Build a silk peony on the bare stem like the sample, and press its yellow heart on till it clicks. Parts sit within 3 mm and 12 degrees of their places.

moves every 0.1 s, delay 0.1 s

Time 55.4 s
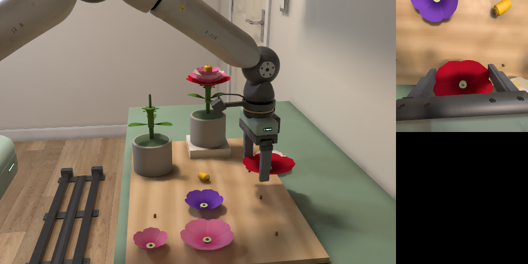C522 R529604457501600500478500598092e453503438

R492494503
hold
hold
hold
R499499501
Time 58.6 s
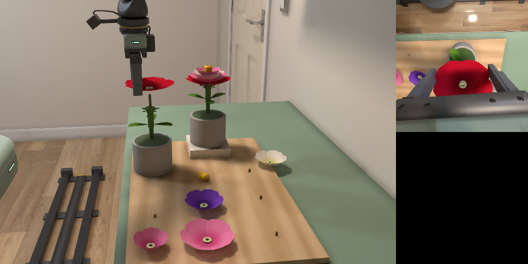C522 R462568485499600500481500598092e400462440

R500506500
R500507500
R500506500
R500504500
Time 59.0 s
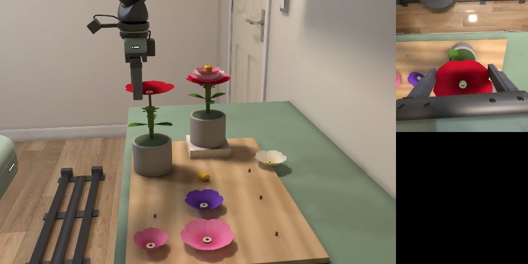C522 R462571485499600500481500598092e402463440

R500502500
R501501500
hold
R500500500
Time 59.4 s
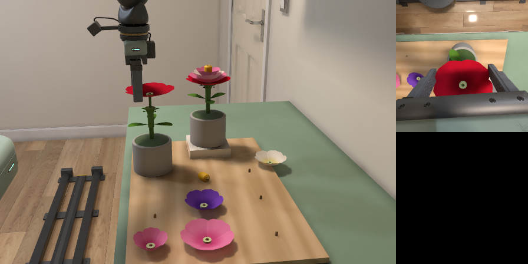C522 R462571485499600500481500598092e402463440

hold
hold
R500502500
R500504500
R500507500
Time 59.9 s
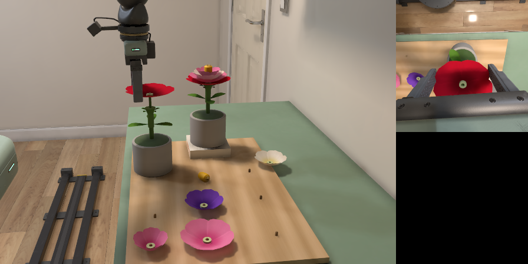C522 R462572485499600500481500598092e402463440

R500510500
R500511500
R500511500
R500508500
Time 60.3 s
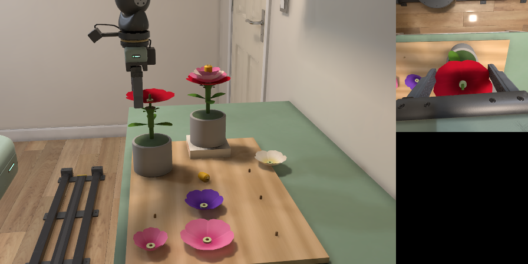C522 R462575485499600500481500598092e404464442

R500505500
hold
hold
hold
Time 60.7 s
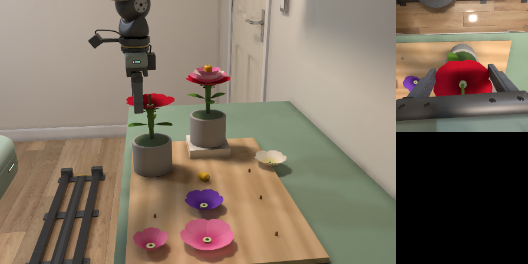C522 R462578485499600500481500598092e405464442

R501500500500500500517
hold
R500500500
hold
R500497500
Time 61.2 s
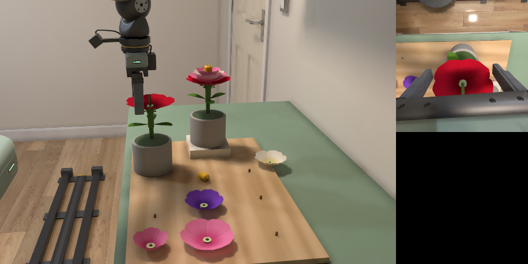C522 R462578485499600500482500598109e405465442

R500492500
R502486496
R505480489500501500500
R512479478500502500500
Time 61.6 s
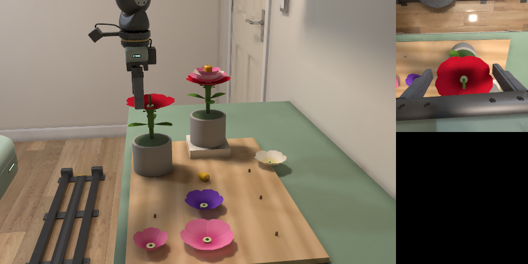C522 R464572483499600500482500598109e402463440

R518482467500503500500
R522487460500504500500
R523494457500504500500
R523504457500504500500
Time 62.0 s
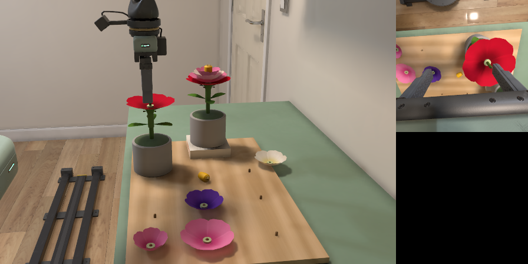C522 R473566467499600501487499599109e402462435

R522516459500504500500
R521525461499505500500
R520530462499505499500
R520532462500504499500
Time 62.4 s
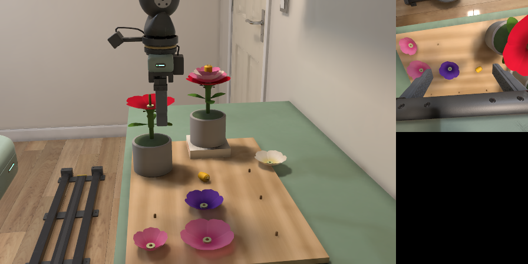C522 R482576449499600500494500600109e410465432

R520533463500504500500
R521533463500504500500
R520532463500504499500
R520532462499504499500
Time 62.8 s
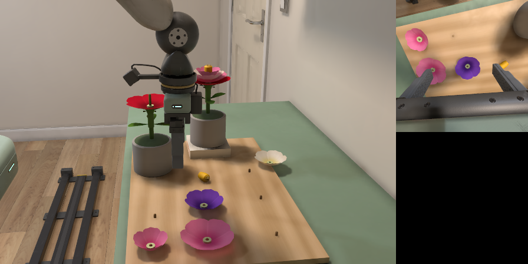C522 R491591433500600501500499600109e424472429

R520532463499505500500
R520532464500504500500
R519530465500504499500
R515525471500503499500
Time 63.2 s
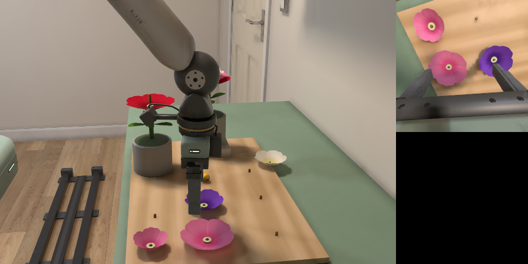C522 R499603418499600500506500600109e434479424

R510517481500502499500
R506509489
hold
hold
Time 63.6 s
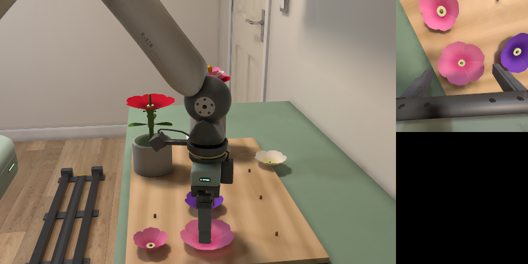C522 R503610411500600500509500600109e441485419

hold
R500500500
R500501500
R500504500
R500508500
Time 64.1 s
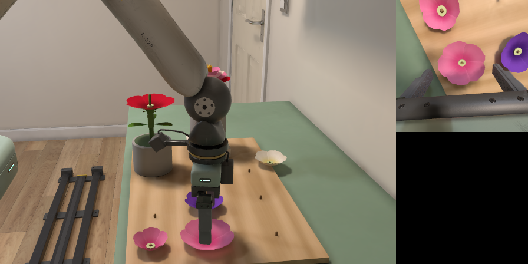C522 R503610411500600500509500600109e441486419

R500513499
R501516499
R501513500
R500508500500501500500
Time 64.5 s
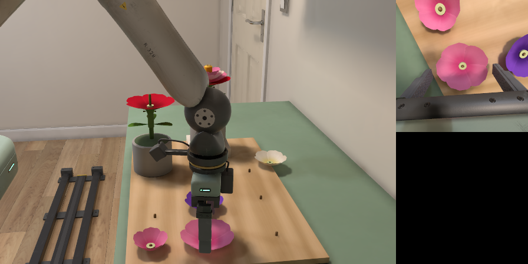C522 R503615410500600500509500600109e443488419

hold
R500501500
R500500501500500500482
hold
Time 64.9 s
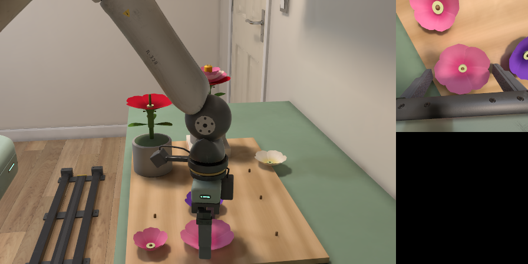C522 R503617410500600500510500600109e445489419

R500501500
hold
hold
hold
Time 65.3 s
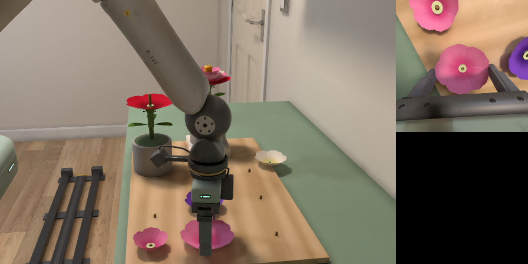C522 R503617411500600500510500600093e445489419

hold
hold
R500497500
R500492500
R499484501
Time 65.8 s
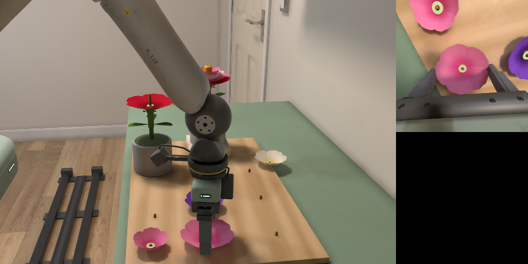C522 R503616411500600500510500600092e444489419

R498476503500499500500
R496470509
R494470515500498500500
R494477515
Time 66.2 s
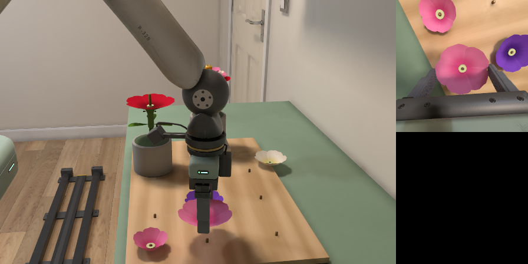C522 R501605413500600500508500600092e439483420

R495485512500498501500
R497493506
R499498502500500500500
hold
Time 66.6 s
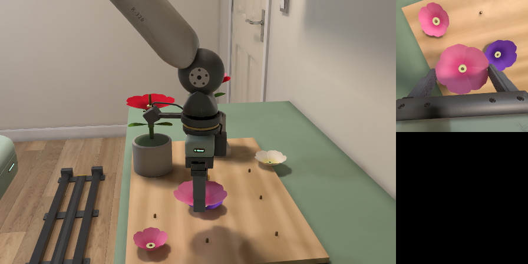C522 R500600417500600500506500600092e434479423

hold
R498495505500499500500
R496489511
R492480520500498500500
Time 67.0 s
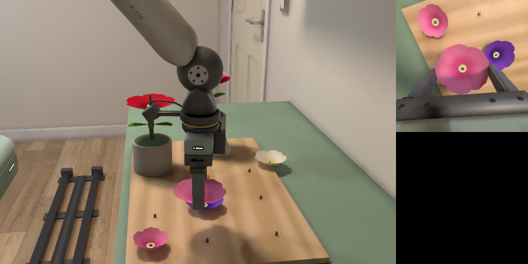C522 R499598419500600500506500600092e433478423

R488472527500496500500
R485467533500496500500
R485466535500496500500
R484470537500496501500
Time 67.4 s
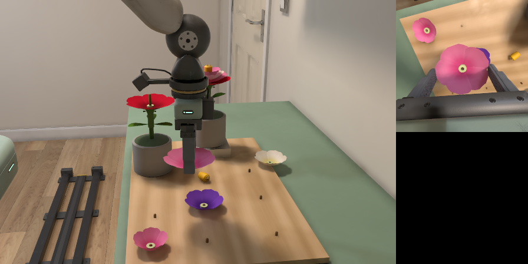C522 R493584433501600500499500600092e421470429

R483473539500496501500
R483478542500495500500
R481482544500495500500
R480484545500496500500
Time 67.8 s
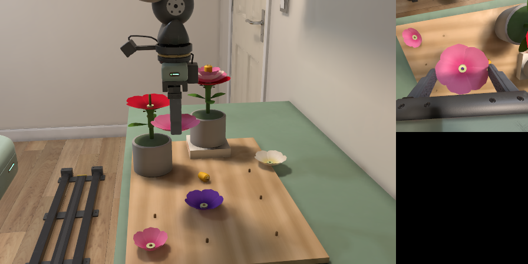C522 R485573452500600500493500600092e411465433

R481484545500496500500
R481483545500496501500
R481484544500496501500
R481486543500496500500
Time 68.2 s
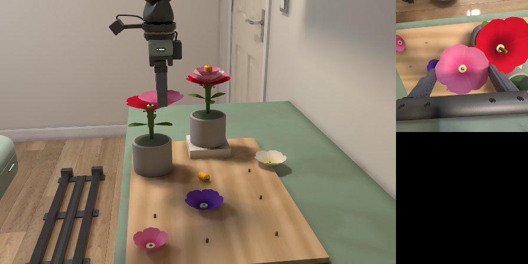C522 R476566472500600499486501599092e405464437

R483488540500496500500
R487496532500497500500
R491504521501498500500
R496508510
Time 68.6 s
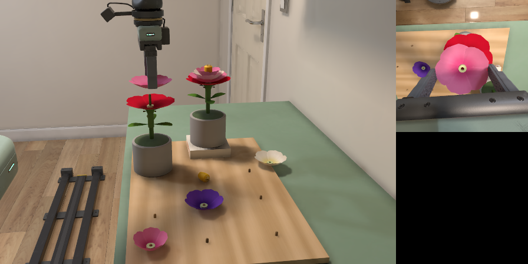C522 R471564485500600499482501598092e404463440

R499508503
R500505500
hold
hold
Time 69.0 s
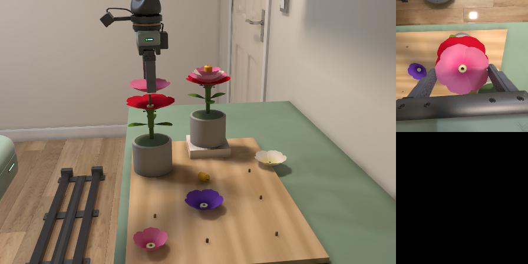C522 R470566486500600500482500598092e405464441

hold
R500502500
R500504500
R500506500
R500509500
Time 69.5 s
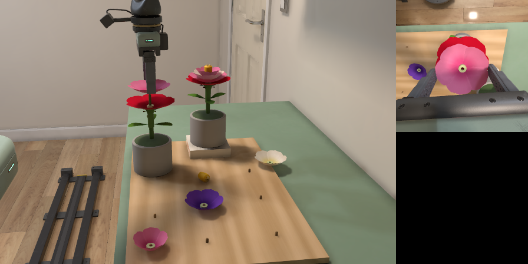C522 R470567486500600500482500598092e405464441

R500512500
R500514500
R500512501
R500508501
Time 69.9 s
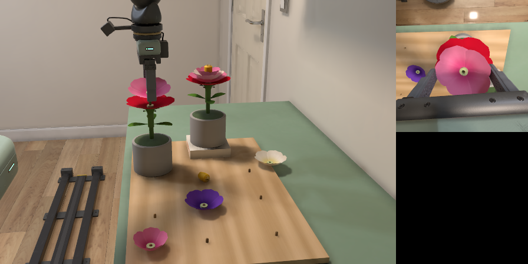C522 R470573486500600500482500598092e407465443

R500504501
hold
hold
hold
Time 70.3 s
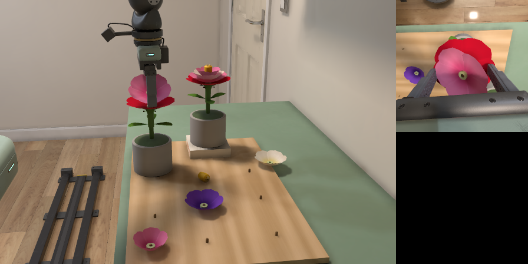C522 R470574486500600500482500598092e408466443

R500499502
R500497502
R499496502
R500495500
R500494500
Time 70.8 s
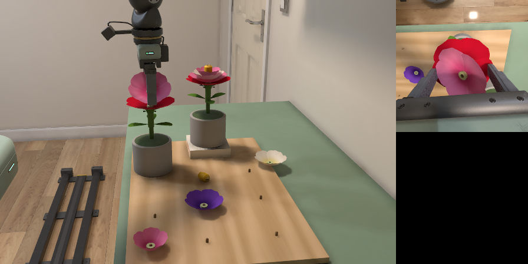C522 R470573486500600500482500598091e407465443

R500493500
R500493500
R500493500
R500494500
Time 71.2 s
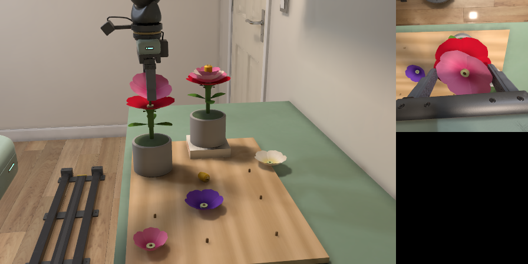C522 R470570486500600500482500598091e406465442

R500494500
R500496500
R500497500
hold
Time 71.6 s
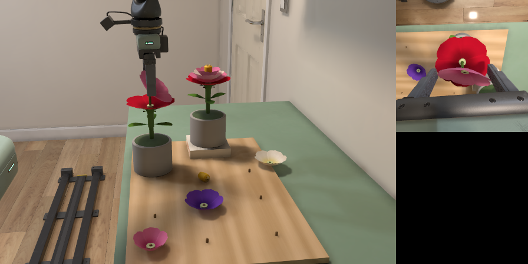C522 R470568486500600500482500598091e405464442

hold
hold
R500500500500500500496
hold
hold
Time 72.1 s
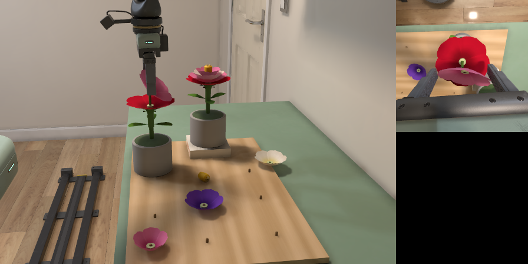C522 R470568486500600500482500598091e405464442

hold
hold
hold
R500498500
R501495500
